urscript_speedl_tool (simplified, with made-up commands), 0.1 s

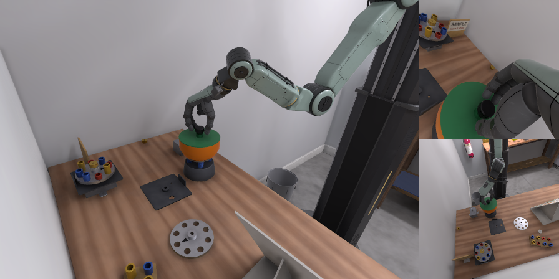R -22 346 713, 1 100 0, -82 0 57, 40, tips 19 27 149, 31 86 150, 8 86 149, -13 51 73. Base. Camera 1401, 2 48 88, 100 -3 0

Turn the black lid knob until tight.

speedl(in_tool([0.000, 0.000, 0.000, 0.01, -0.01, -1.47]), a=5)
rq_move(170)
set_thumb([0.000, 0.000, 0.000])
set_index([0.000, 0.000, 0.000])
set_middle([0.000, 0.000, 0.000])
set_ring([0.000, -0.007, 0.010])
set_base([0.000, 0.000, 0.00])
